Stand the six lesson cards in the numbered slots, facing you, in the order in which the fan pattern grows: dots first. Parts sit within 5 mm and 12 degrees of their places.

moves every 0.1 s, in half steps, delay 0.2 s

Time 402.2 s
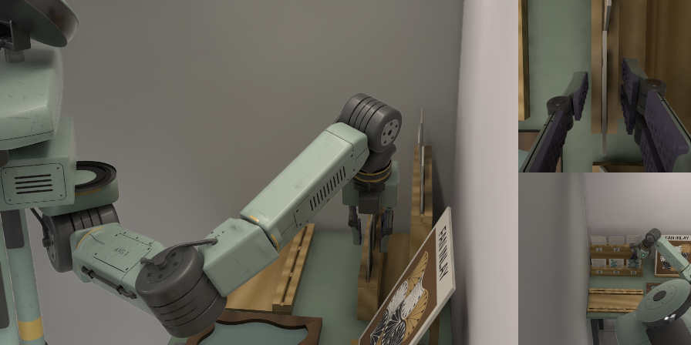C521 R537650571507591540599500483039e467636501

hold
R500496498
R499480494
R498458489500500498500
R494436485503500496500
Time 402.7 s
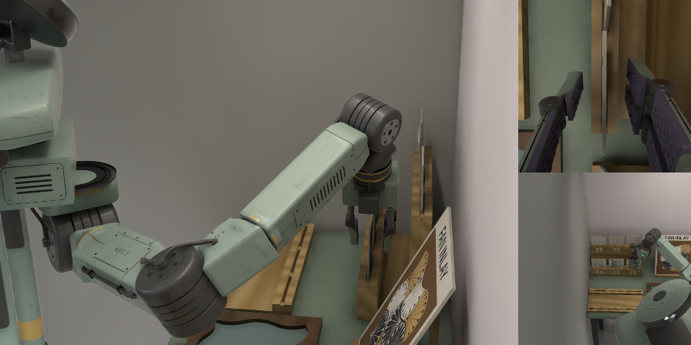C521 R537649571507591540599500483040e467635501

R480428485505500497500
R447440491
R419460499e440468474
R410474503e424466469
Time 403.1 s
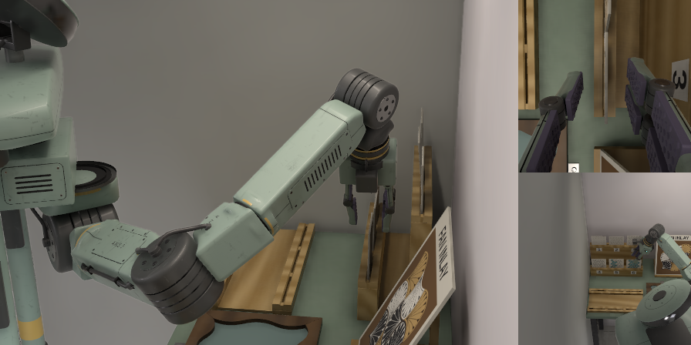C521 R534636568509590542599498483040e464629500

R422482505500500500500
R445490503
R467496503
hold
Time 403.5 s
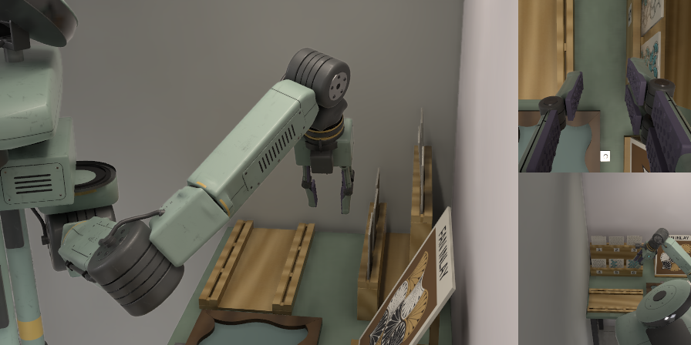C521 R517631569510590542598497483040e451624495

R496500501
R500500500
hold
hold
